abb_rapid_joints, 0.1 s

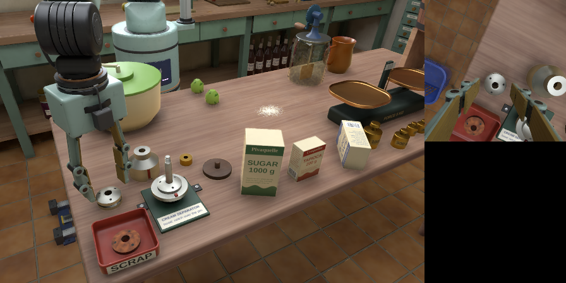R joints 25 51 85 0 44 -43, 836 -382 65, 0 0 -100, -31 95 0, 73. Torso joints 149. Camera 1420 -435 555, -72 40 -57, 48 88 2
MoveAbsJ [25.3,51.1,84.9,-0.3,44.1,-43.1], vmax, fine, tool0;
g_MoveTo 72.9;
Set_torso [149.1];

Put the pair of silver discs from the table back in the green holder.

MoveAbsJ [25.2,51.5,85.0,-0.5,43.6,-42.9], vmax, fine, tool0;
